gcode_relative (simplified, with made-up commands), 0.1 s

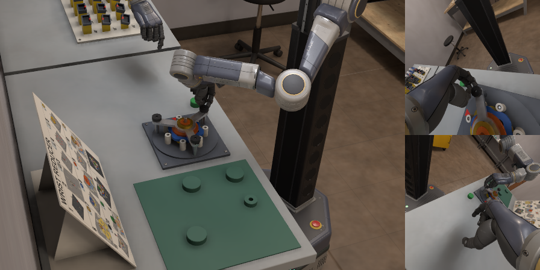R 338 -337 132, -1 0 -100, -1 100 0, 40, tips 15 9 124, 15 84 125, 6 43 74, -10 40 66, -21 39 60. L 385 -12 74, 0 -1 -100, 91 40 -1, 0, tips 2 -51 114, 24 -62 124, 5 -57 123, -10 -43 56, -22 -42 51. Base. Camera 1349 1071 1125, -52 -58 -63, -77 64 4

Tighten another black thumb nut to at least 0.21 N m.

T1 G91 G1 X-0.1 Y0.4 Z0.2 A0.0 B0.0 C0.0 S39.6
T2 G91 G1 X-0.2 Y0.4 Z0.1
T2 M100 (thumb) 3.9 -2.0 0.1
T2 M100 (middle) -0.1 2.0 -0.5
